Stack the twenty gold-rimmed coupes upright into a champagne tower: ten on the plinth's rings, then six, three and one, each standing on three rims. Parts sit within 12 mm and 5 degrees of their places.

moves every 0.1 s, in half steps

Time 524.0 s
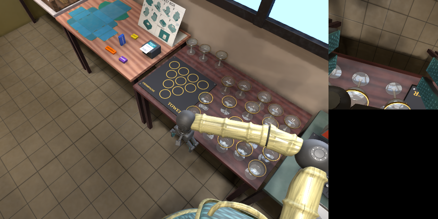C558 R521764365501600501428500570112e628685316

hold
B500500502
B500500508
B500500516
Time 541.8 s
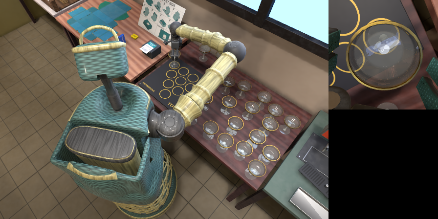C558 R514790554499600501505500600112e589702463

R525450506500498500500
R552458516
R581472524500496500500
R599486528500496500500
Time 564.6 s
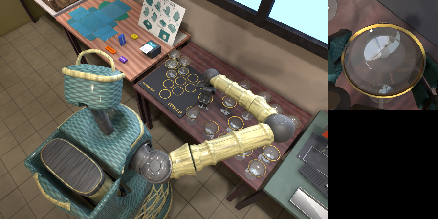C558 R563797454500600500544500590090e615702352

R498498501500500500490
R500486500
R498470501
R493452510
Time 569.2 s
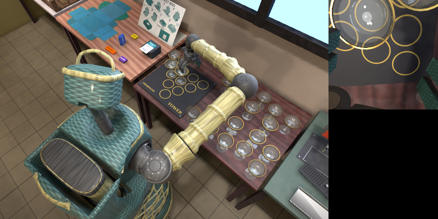C558 R538779508500600500592500540112e587694401

R592492473500464500500
R591496474499464498500
R591502474500464500500
R591506472502464499500
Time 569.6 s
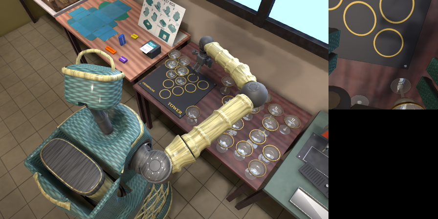C558 R561779502499600500575500566112e596696391

R591508472502464499500
R588510474500464500500
R591510474500464500500
R591510474500464500500
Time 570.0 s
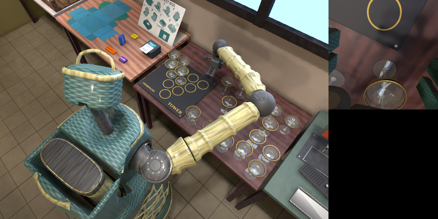C558 R580781496499600500554500584112e603700381

R590510473500464497500
R588512474500466497500
R582514476500468500500
R573516478500472500500
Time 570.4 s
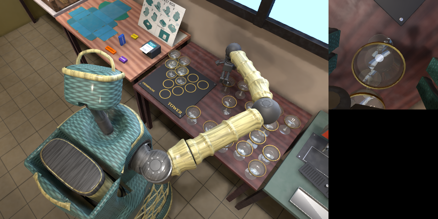C558 R599784491499600500532500595112e607703373

R555516484502480499500
R531514492502490499500
R513506498
R503502500499500498500
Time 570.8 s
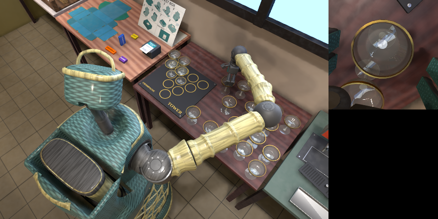C558 R605786489499600500525500597112e609705370

hold
hold
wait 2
R497498500
hold
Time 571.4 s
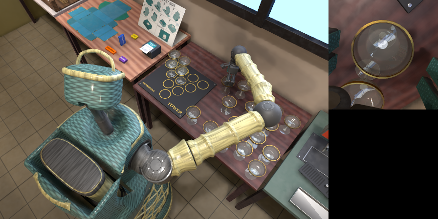C558 R605786489500600500525500597112e609705371

hold
hold
R500512500
R500526497
R500540497e503524500
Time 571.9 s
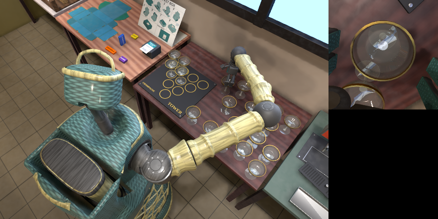C558 R605789489500600500525500597112e609706371

R502542499e503528500
R500536500
R498520501
R497508500
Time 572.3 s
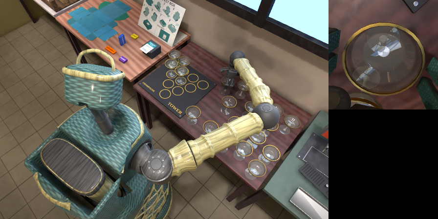C558 R605796489500600500525500597112e609710371

hold
R500500500
R500500500500500500460
R500500500500500500460
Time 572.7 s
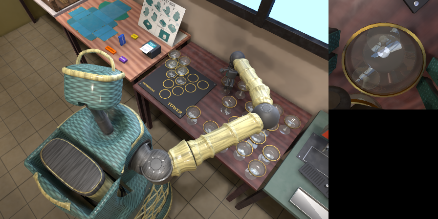C558 R605796489500600500525500597112e609711371

R497500500500500500460
R498500501500500500460
R500500500500500500490
R500486500500500500490
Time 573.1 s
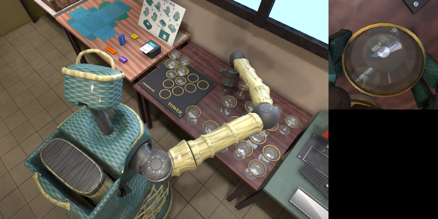C558 R605796489500600500525500597090e609711371

R497470500500498500490
R490444503
R478426504500496500500
R456416508500490500500
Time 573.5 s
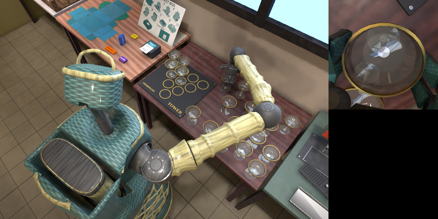C558 R603786489500600500523500597090e609706371

R433422510500484500500
R415432514500478500500
R406442515500476500500
R403452518498476501500
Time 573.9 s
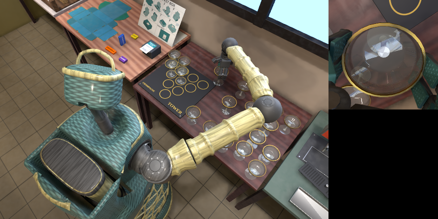C558 R589773491500600501511499599090e606697373

R400458517498476501500
R398464517500476500500
R398468517500476500500
R396468518500476500500e474488539
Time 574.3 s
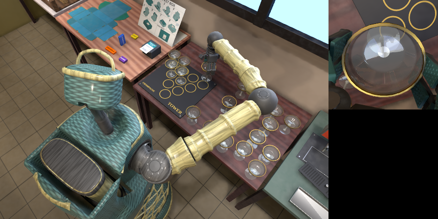C558 R568765494500600500493500600090e601692381

R396470518501476502500
R395472516500476503500
R396470518498476501500
R394470519500476500500
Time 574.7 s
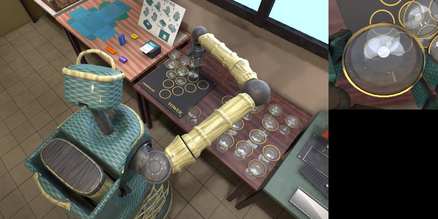C558 R546758498500600500475500597090e594689390

R396472518500476500500
R396472515500476500500
R396476515501476502500
R400492517501478502500
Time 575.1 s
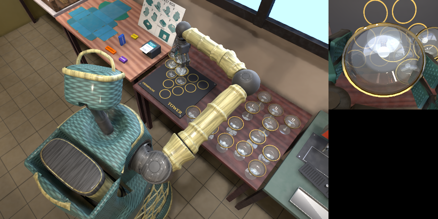C558 R521752502500600500456500590090e585685400

R408512517500480500500
R425540514500480500500
R442564509500478500500
R462588506501478502500
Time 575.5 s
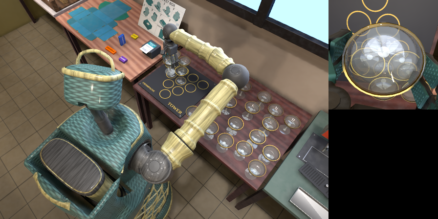C558 R504760505500600500443501582090e577689410

R478600504501478502500
R491596502501480502500e502560516
R497584500500482500500e504552509
R499562498500488500500e502536506
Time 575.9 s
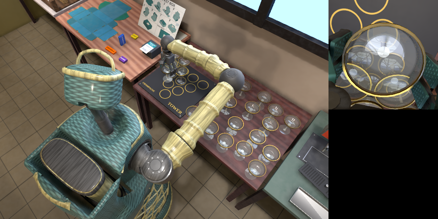C558 R501780505500600500431500572090e577701414

R499538498502494499500e499522506
R500516500
R500504500500498500500
hold
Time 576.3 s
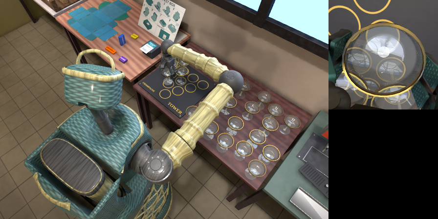C558 R501786505500600500428500570090e577704415

hold
R500504503
R501514504
R501524504
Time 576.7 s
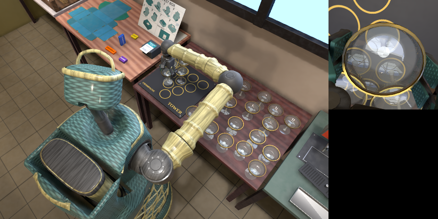C558 R501787505500600500428500570090e576705415

R502526503
R501524502
R500518500
R500512500
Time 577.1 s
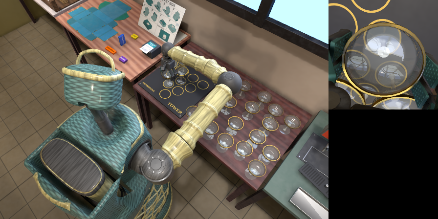C558 R501793506500600500428500570090e576707416

R500506500500500500522
hold
hold
hold
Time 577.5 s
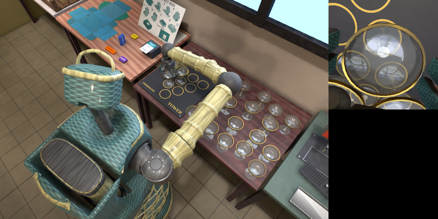C558 R501793506500600500428500570112e576708416

hold
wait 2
R500486500
R500468497
R504450489
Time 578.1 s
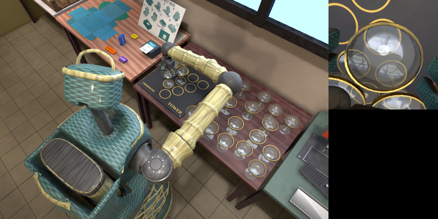C558 R501791506500600500428500570112e576706415

R511442474500502500500
R526446448500508500500
R537458422500514500500
R546472405500518500500
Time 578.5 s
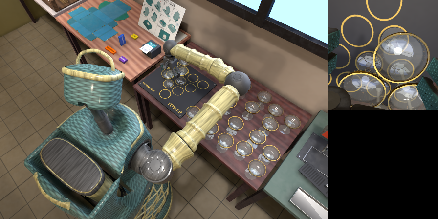C558 R506780496500600501432500574112e584698406

R550486400498520501500
R552496399498522501500e566494411
R550504397497520500500
R551508394497520500500
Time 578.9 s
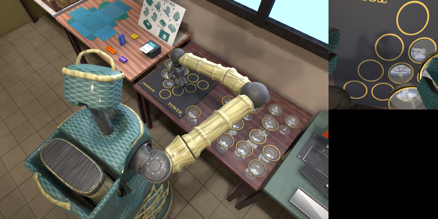C558 R517778474500600501444499583112e598696388

R549510396497520500500
R550512397497522500500
R552514396497522500500e549508396
R550514397498520501500e542514396
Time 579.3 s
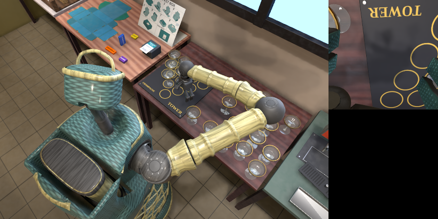C558 R528780452500600501458499591112e609695366

R549516398498520501500e538514391
R546516405497520500500e532512396
R540518417497516500500e524514409
R528518441499510498500e515514436
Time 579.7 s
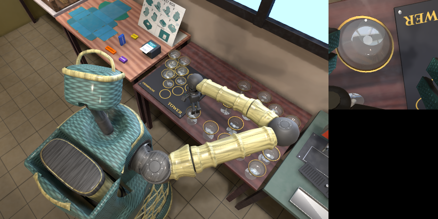C558 R538783432499600501470499595112e616698344

R518518464499506498500
R508510484
R502502496
hold
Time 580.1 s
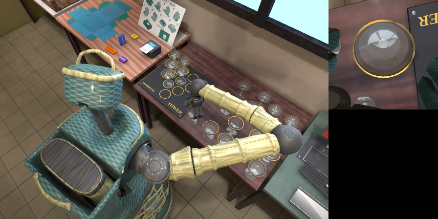C558 R541786427500600501473499596112e617700339

hold
R498514501
R498528501
R500540500
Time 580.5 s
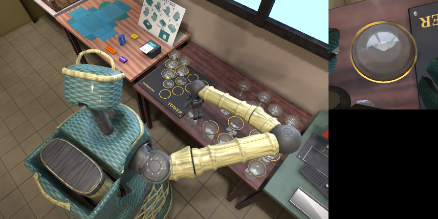C558 R541790428500600500473500596112e617701340

R500544500
R500536500
R498522501
hold
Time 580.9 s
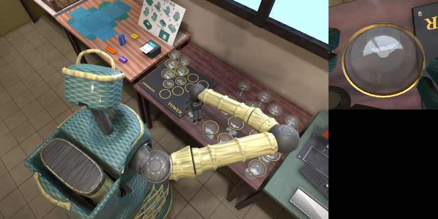C558 R540796428500600500473500596112e617704341

R500502500
hold
R500500500500500500460
R499500498500500500460
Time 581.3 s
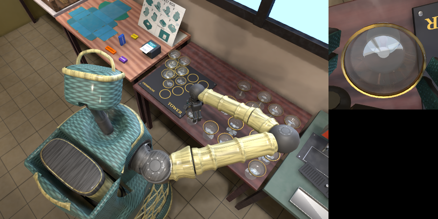C558 R541796428500600500473500596104e618704341

R499500498500500500460
R500500500500500500460
R498502501500500500490
R498500501500500500490
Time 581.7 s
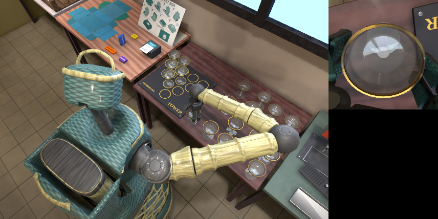C558 R541796428500600500473500596090e618704341

R500492500500500500490
R500478500
R500460507e499486496
R500442520500502500500e497480502
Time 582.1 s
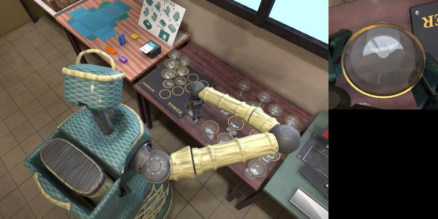C558 R541791428500600500473500596090e617703341

R502432543500504500500
R506430568500508500500
R507436590500512500500
R508446597500514500500
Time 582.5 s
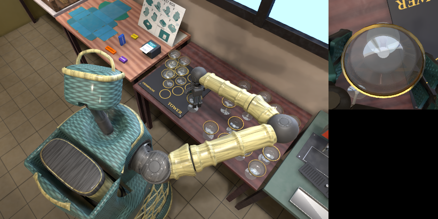C558 R542777444500600500480500598090e614695348

R508452601500514500500
R510454603502514499500e476484568
R511458604502514499500
R511462604502514499500
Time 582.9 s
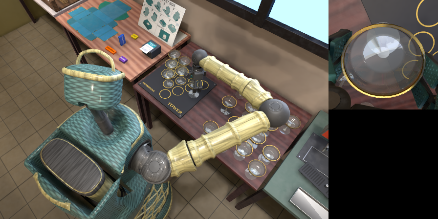C558 R544769463500600499489501599090e609691364

R509462606502514499500
R509462606502514499500
R509464606502514499500
R509464606503516500500
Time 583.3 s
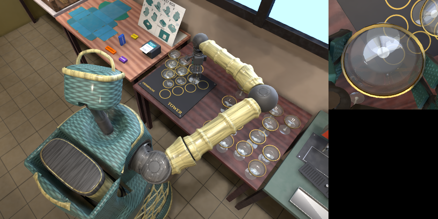C558 R546760489500600499501501600090e600688380

R511470604502516499500
R510480603502514499500
R509502596502512499500
R508528581502512499500
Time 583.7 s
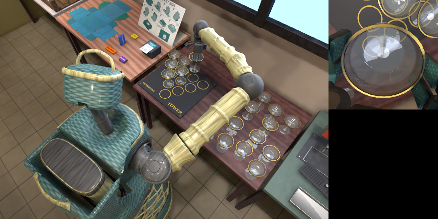C558 R548758510499600499512501599090e590688396

R507560560502512499500e476546548
R505588544502514499500e485554536
R505600526502514499500
R503596510502512499500
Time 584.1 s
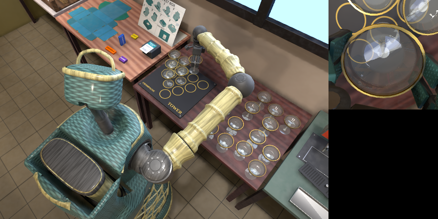C558 R549775518499600499521501598090e585698405

R498580501502508499500
R499558498502506499500
R499530498
R499512498
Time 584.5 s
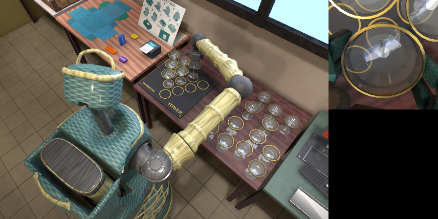C558 R549786519500600500525500597090e585704406

hold
R502500499
hold
hold
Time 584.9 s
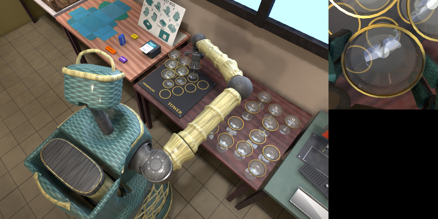C558 R549786518500600500525500597090e585704406

R500506500
R500514500
R500522500
R500526500
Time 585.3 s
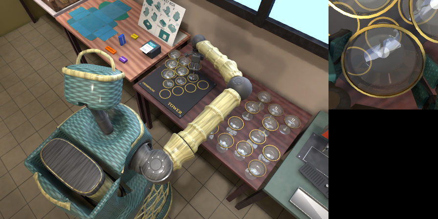C558 R549789518500600500525500597090e585705406

R498524501
R498518501
R500510500
R500506500500500500521
